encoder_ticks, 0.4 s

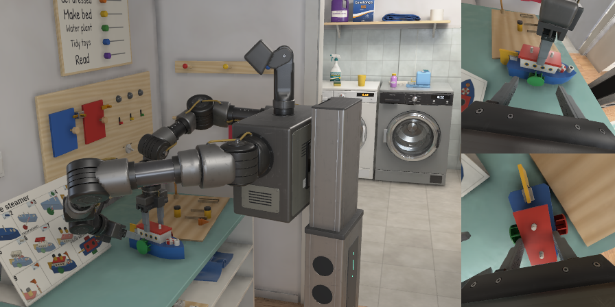R joints 99 -14 -117 74 -64 16 7, 512 62 91, 0 0 -100, -15 -99 0, 57. L joints 90 44 -126 89 -11 43 -125, 529 181 103, -13 -84 -53, -99 15 0, 76. Torso joints 638. Base. Camera -526 1385 792, 46 -85 -26, -88 -48 -2
3171,1894,714,2888,1321,2232,2133,57,3072,2544,618,3055,1927,2543,627,76,638,0,0,2048

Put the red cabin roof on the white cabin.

3171,1893,714,2888,1321,2232,2133,68,3073,2544,619,3056,1927,2543,627,76,638,0,0,2048
